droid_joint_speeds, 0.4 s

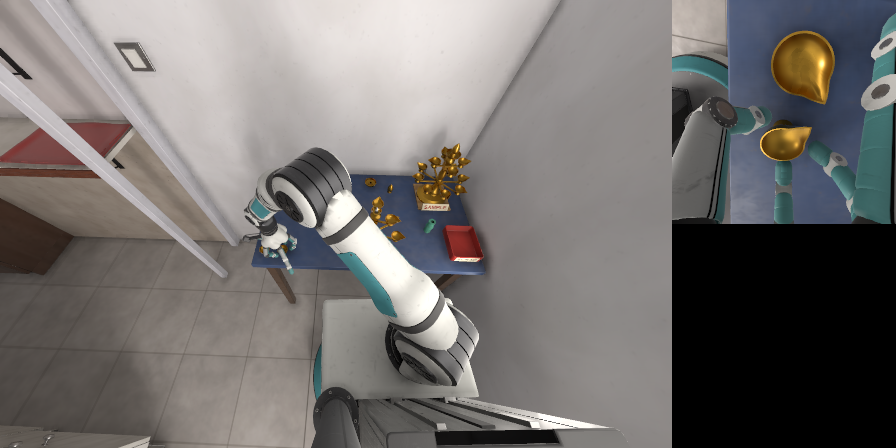R joints -48 49 95 -5 41 98, 431 399 27, -1 -10 -99, 70 -72 6, 50, tips 0 -32 146, 110 -35 132, 20 27 147, -20 27 147, -111 -36 131. Torso joints 692. Base. Camera 12 189 845, 55 -1 -84, -1 -100 0

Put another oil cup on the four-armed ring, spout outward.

[0.00, 0.00, 0.00, 0.00, 0.00, 0.00, 0.78, 0.000, 0.016, 0.000, 0.000, 0.000, 0.000, -0.008, -0.012, 0.000, 0.008, -0.013, 0.000, 0.000, 0.000, 0.000, 0.000, 0.000, 0.000, 0.000]
